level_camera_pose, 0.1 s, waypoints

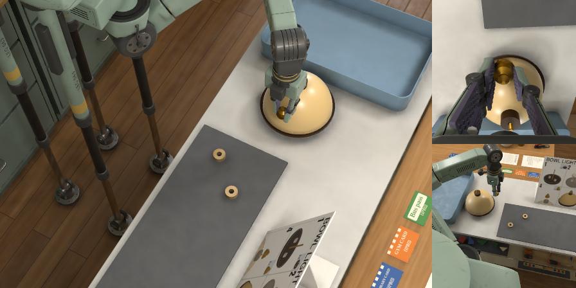R 112 1467 981, 0 100 0, -85 0 53, 24. Camera 2452, -3 86 52, 100 4 0
R528867495500600500415500553024

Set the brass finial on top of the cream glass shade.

R535859510500600500406500534000
